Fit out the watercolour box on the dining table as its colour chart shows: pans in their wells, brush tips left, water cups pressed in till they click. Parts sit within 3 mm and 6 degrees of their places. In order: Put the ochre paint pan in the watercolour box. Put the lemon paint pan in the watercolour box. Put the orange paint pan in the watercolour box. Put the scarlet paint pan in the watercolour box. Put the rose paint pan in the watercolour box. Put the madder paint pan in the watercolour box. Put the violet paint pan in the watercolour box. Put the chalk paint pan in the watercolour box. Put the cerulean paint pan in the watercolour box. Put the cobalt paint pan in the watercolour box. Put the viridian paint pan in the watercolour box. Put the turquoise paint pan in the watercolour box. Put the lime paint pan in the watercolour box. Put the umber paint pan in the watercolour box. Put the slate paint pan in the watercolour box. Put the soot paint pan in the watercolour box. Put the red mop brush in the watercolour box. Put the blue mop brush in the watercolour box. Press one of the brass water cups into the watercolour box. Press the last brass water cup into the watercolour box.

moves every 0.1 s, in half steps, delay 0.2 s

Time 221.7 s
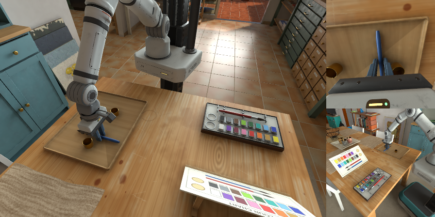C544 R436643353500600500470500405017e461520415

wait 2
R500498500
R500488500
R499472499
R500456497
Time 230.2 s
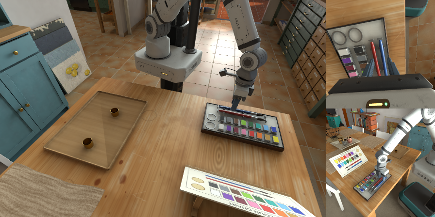C544 R574630388500600501542499591046e533504437

R389504498500524500500
R392502498500524503500
R392502498500524503500
R391504497500524500500
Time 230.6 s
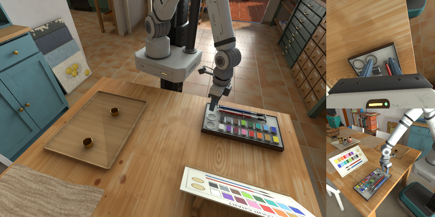C544 R550630388501600500558499582046e521499437

R389504498500522500500
R391502499501522501500
R391504499501524501500
R391504497499524501500
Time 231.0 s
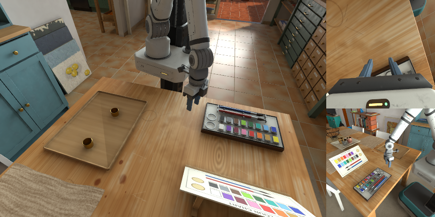C544 R527630388501600500571499570046e508495437

R391502497499524501500
R391502499501524501500
R389504498501522501500
R389504498500522503500
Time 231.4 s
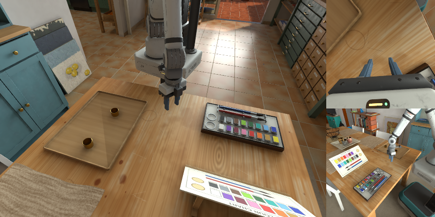C544 R503630388501600500583499556046e496494436

R392504498500524503500
R392504498500524500500
R391504497500524500500
R389502498500524503500
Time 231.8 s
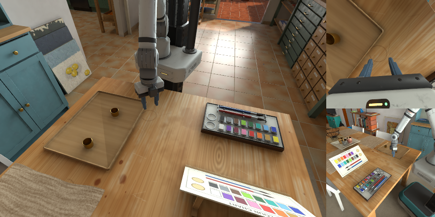C544 R480630388500600500591500541046e484494436

R392502498500524503500
R398504498501522501500
R409508497500522500500
R435516498500522500500
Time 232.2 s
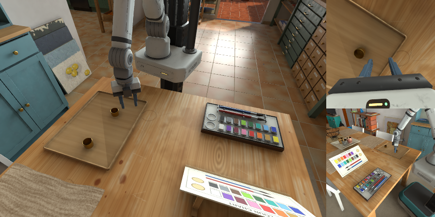C544 R456630387500600500597500524046e472496436

R462520498500518503500
R483520495500510503500
R496514496500504500500
R500508497500502500500
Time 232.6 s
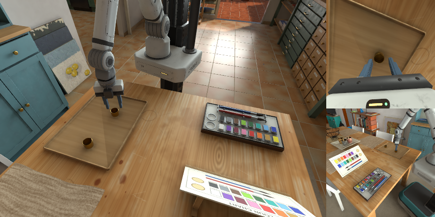C544 R444633387500600500600500510046e466499435

hold
R501504499
hold
R501504499
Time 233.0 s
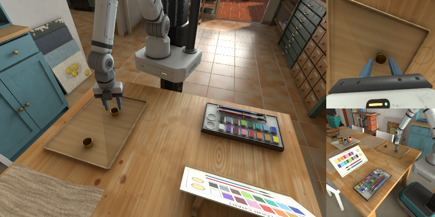C544 R444634387500600500600500509046e466499434

R501514499
R500524497
R500528497
R500524497
R501518499
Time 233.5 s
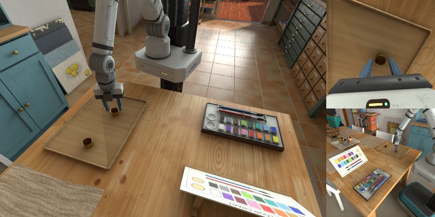C544 R444637387500600500600500509046e465501432

R500512497
hold
hold
hold
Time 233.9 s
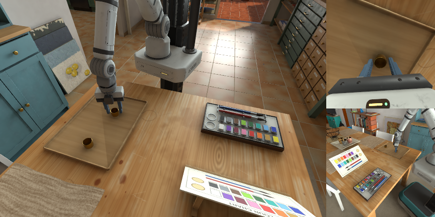C544 R444640387500600500600500509046e464503431

R500504500500500500460
R500504500500500500460
R500504497500500500460
R500502497500500500464
hold
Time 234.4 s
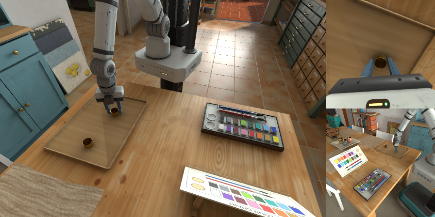C544 R444640387500600500600500509036e464503431

hold
R501498499
R501488499
R504472498500502500500
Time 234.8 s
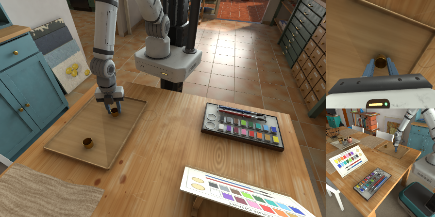C544 R444640387500600500600500509035e464502431

R511456497500508500500
R531450493500516500500
R557454487500524500500
R584468481500528500500
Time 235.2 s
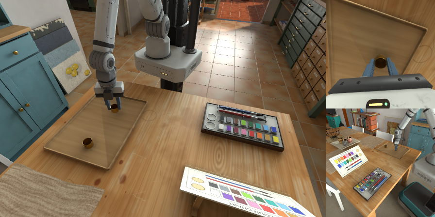C544 R447631387500600499600500502035e468497436

R601486477500530500500
R608498475499530499500
R609504477497530497500
R609504477496530499500
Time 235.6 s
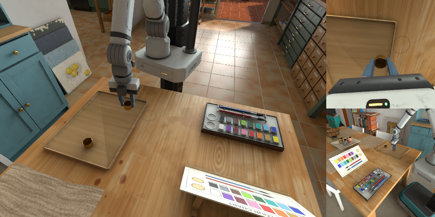C544 R467626383499600499598501480035e480494438

R610504475497530500500
R610504475497530500500
R610504475497532500500
R609504477496532502500
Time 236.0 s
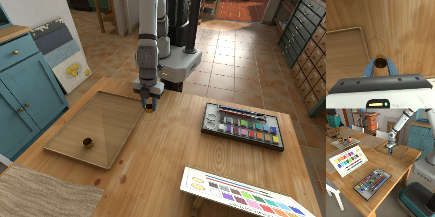C544 R491626378498600497591501459035e492494436

R610504475496530502500
R609502477497530500500
R608502475497530500500
R608504475497530500500
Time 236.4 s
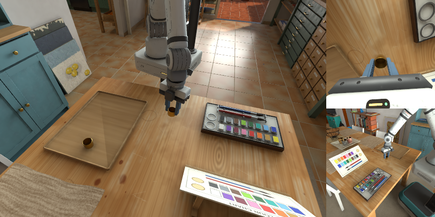C544 R514626373495600495579501439035e505497434

R609504477497532500500
R605504478499532501500
R598508480499530501500
R580516483500528500500
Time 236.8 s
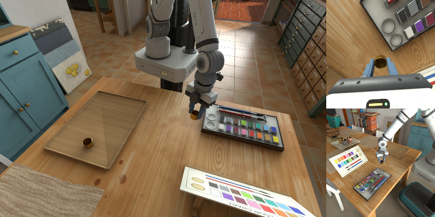C544 R538626369492600495563501422035e517502431

R550526489500526500500
R525528493499520499500
R508522497499510499500
R503512497
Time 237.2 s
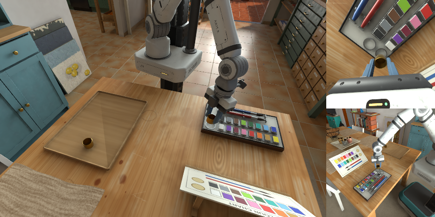C544 R550630366490599496547501412035e525508428

hold
hold
R499504499
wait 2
R500512500
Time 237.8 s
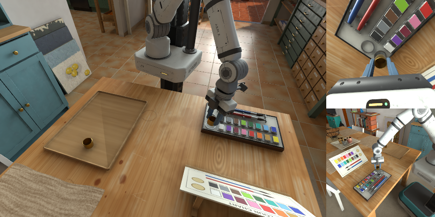C544 R550631366491599495546500411035e525508427

R501520501
R501520501
R501516499
R501510499
R503506500503502497500
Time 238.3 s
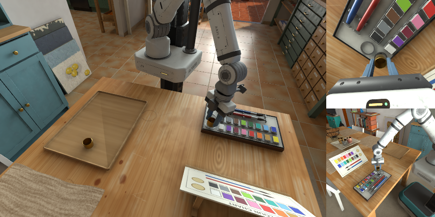C544 R550634367491599495546500411035e526510426

R501506499505502491500
R500506497506500487500
R498506496505500488500
R497506497504500493500
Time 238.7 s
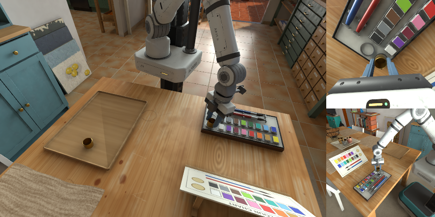C544 R551635367495600498546500411035e525510425

hold
R499506499501500499500
hold
hold
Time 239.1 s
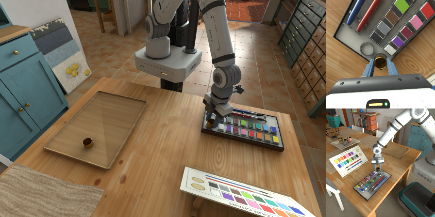C544 R551635367500600500546500411035e523510424

R500510497
R500514497
R499518499
R499520499
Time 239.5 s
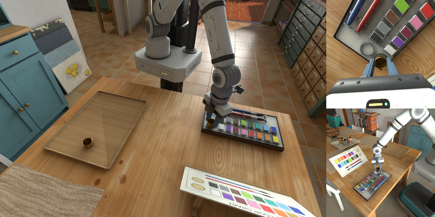C544 R551636367500600500546500411035e523510424

R499524499
R499528499
R500530497
R501532499
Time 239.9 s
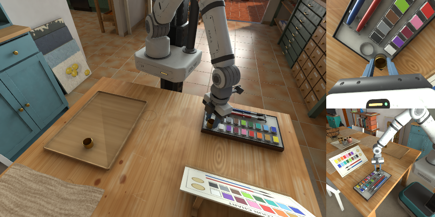C544 R550636367500600500546500411035e523511424

R500530500
R500528500
hold
hold
R501520499
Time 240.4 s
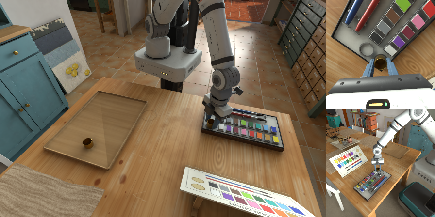C544 R550637367500600500546500411034e524511423

R501514499
R501510499
R501506499
hold
hold
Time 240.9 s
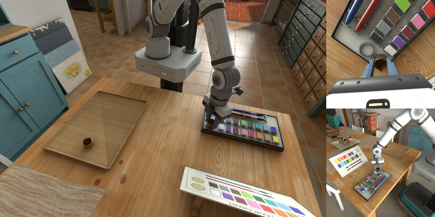C544 R550637367500600500546500411034e524511423

R501506499500500500510
R501506499500500500509
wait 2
R499504499
hold
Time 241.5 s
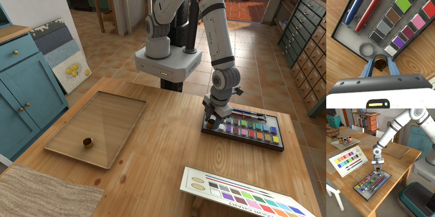C544 R551637367500600500546500411043e524511423

R500498497
R500488497
R500476497
R499462499
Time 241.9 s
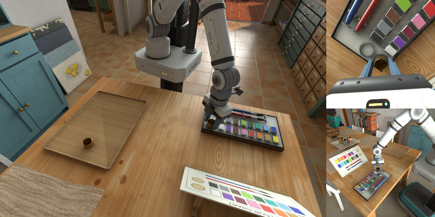C544 R550637367500600500546500411043e523510424

R494462498
R484476497
R464492492
R440500487
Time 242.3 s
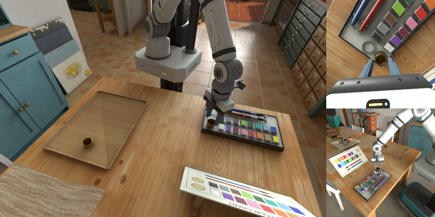C544 R550629367500600500546500411043e521506427

R418502484
R404502482
R397504481
R395504479
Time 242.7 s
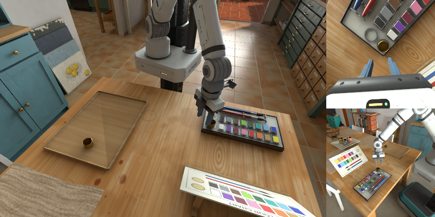C544 R535628364500600500546500411043e512504426

R394504478
R394504481
R394504481
R395504479
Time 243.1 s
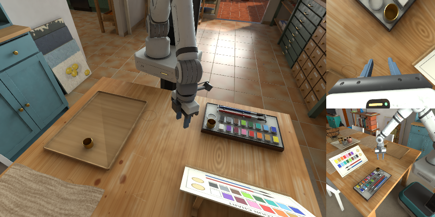C544 R513628360501600500546500411043e501504424

R395504479
R395504479
R395504479
R395504479
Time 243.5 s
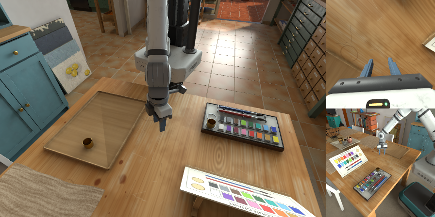C544 R490628356501600500546500411043e489505422

R394504481
R395502479
R395502479
R397504481
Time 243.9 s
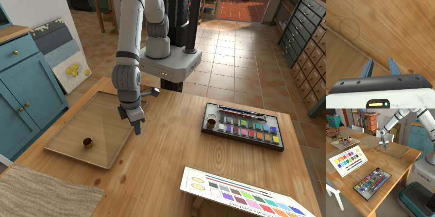C544 R467628352501600500546500411043e478509420

R395504479
R395504479
R401506482
R415510484
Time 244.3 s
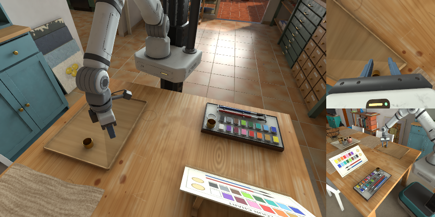C544 R444628348501600500546500411043e466515417

R436520488
R460532491
R480532493
R493524496
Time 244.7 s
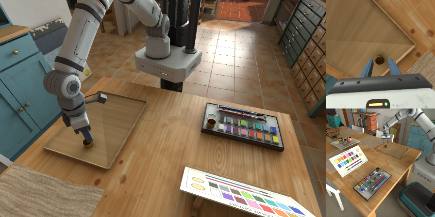C544 R428630345501600500546500411043e458522415

R499514499
hold
hold
hold
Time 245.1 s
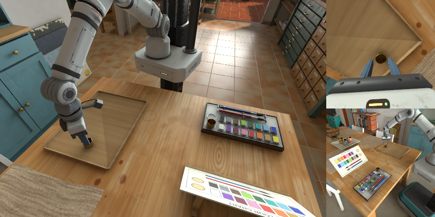C544 R426634345501600500546500411043e457524414

R501506496500500500503
R501512496
R500516497
R500520497
R500522497
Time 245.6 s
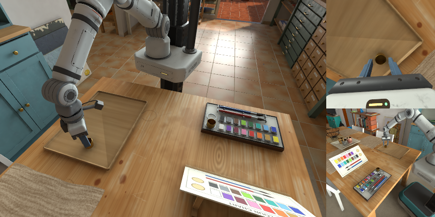C544 R426636344501600500546500411046e457524413

R501522499
R501518499
R500514500
hold
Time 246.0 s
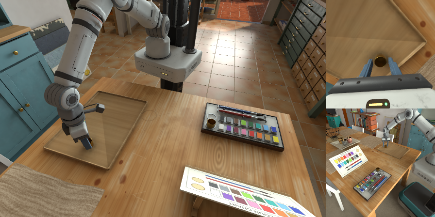C544 R426640344501600500546500411046e457526412

hold
R500502497
hold
R500504497500500500460
R500504497500500500460
R500502497500500500460
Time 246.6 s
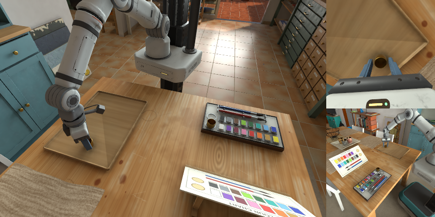C544 R426640344501600500546500411046e457527412

hold
R500504500500500500463
R500504500
R501502499
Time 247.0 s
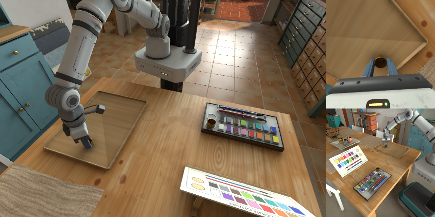C544 R426640344501600500546500411034e457527412

R500494497
R501482499
R504464501
R511450502
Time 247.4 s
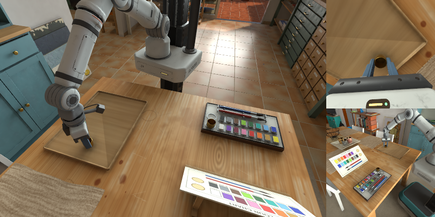C544 R426638344500600500546500411034e457525413

R530448505
R550458513501500501500
R575476518500500503500
R591494522
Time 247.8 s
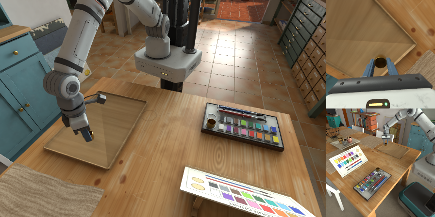C544 R432627346500600500546500411034e462517417

R599502524
R603504525500500500500
R605504526499500501500
R605504526
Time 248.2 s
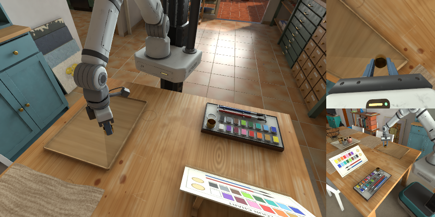C544 R453626352499600499546500411034e473509421

R603502525499500501500
R603504525
R603504525500500503500
R603504525
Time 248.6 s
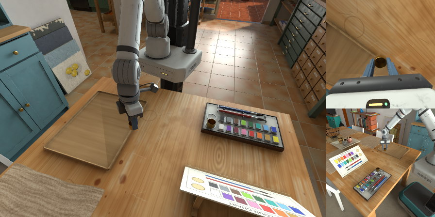C544 R476626358497600498546500411034e485503425

R603502525499500501500
R602502527499500501500
R605502526
R605504526499500501500
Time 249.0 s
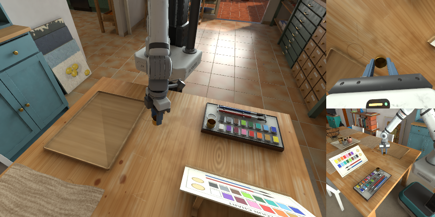C544 R498626364494600497546500411034e497500428

R603504525
R603502525500500503500
R603504525
R603504525
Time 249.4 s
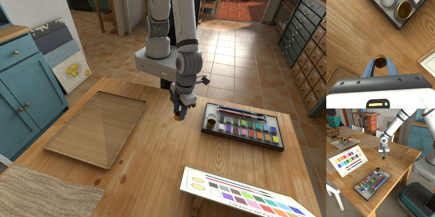C544 R521626370492600496546500411034e509499432

R602504527500500500500
R601504525499500501500
R588506522
R569512516
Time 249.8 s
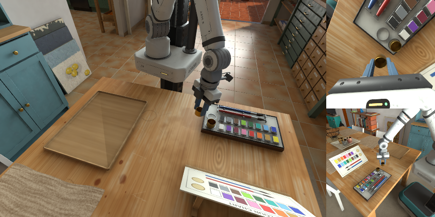C544 R543626376491599496546500411034e520500435

R545520510
R526528504
R510526501
R501518499
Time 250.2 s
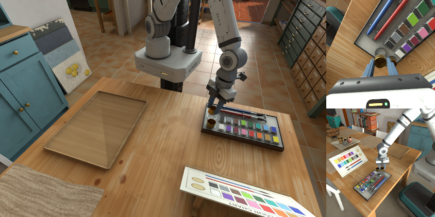C544 R554629379491599496546500411034e527503434

R500510497
hold
hold
hold
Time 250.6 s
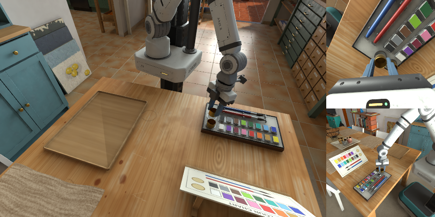C544 R554631379491599496546500411034e527504433

R499512499
R499520499
R499520499
R500514497
R501510499
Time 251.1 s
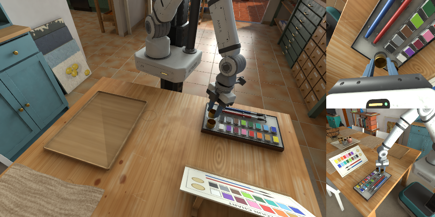C544 R554634379491599496546500411034e528505432

R503506500501500496500
R503506500505500491500
R499506499506500487500
R499508499505500488500
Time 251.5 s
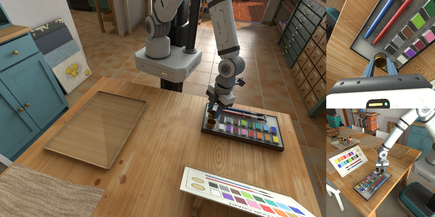C544 R554635379494600497546500411034e528506431

R499506499505500491500
R500506497
hold
hold
